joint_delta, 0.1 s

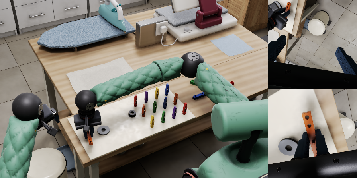R joints 100 -7 -93 89 -81 85 -78, 589 368 46, 1 0 -100, 10 100 0, 15. L joints 128 99 -85 126 -71 104 -132, 455 568 295, 37 -17 -91, -23 94 -26, 110. Torso joints 454. Base. Camera -440 630 1214, 69 -32 -65, -40 -92 3

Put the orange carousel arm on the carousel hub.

R527531520527527519584485 L500500500500500500501500 B500500500
